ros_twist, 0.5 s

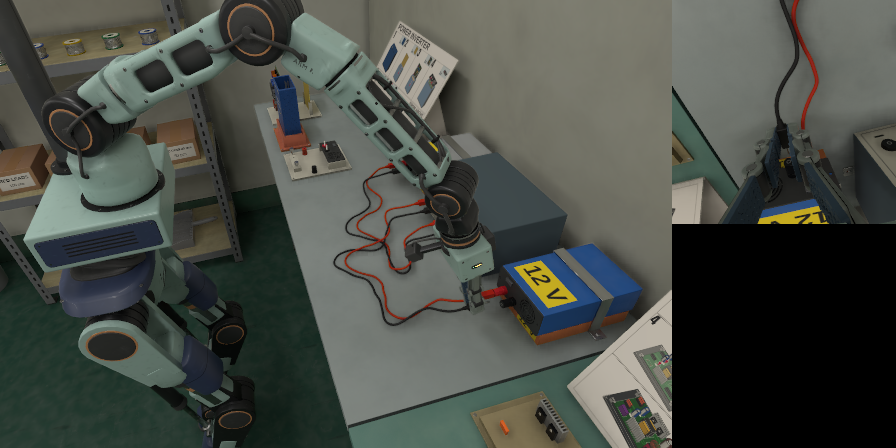R 621 -284 72, 26 0 -97, 0 100 0, 12. Base. Camera 267 -780 731, 16 76 -63, 96 -25 -7

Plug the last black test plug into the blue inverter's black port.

twist: {linear: {x: 0.044, y: -0.012, z: -0.017}, angular: {x: 0.00, y: -0.02, z: 0.01}}
gripper: {position: 0.000}
cmd_vel: {linear: {x: 0.000, y: 0.000}, angular: {z: 0.000}}
